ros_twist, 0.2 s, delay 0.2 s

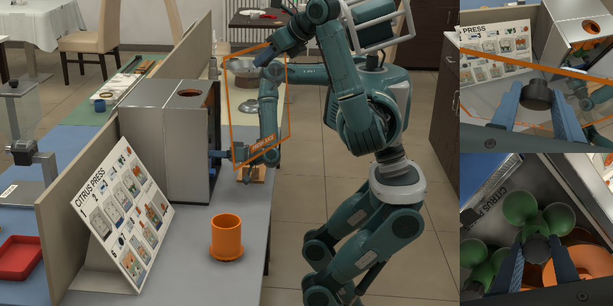R 540 62 910, 100 0 1, -1 87 49, 31. L 343 388 1324, 66 -36 -67, -48 -88 -1, 35. Base. Camera 251 1732 1685, 12 -90 -41, -99 -13 -1

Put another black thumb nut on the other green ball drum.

right_twist: {linear: {x: 0.020, y: -0.002, z: -0.002}, angular: {x: 0.00, y: 0.00, z: 0.00}}
right_gripper: {position: 0.000}
left_twist: {linear: {x: 0.000, y: 0.000, z: 0.000}, angular: {x: 0.00, y: 0.00, z: 0.00}}
left_gripper: {position: 0.000}
cmd_vel: {linear: {x: 0.000, y: 0.000}, angular: {z: 0.00}}
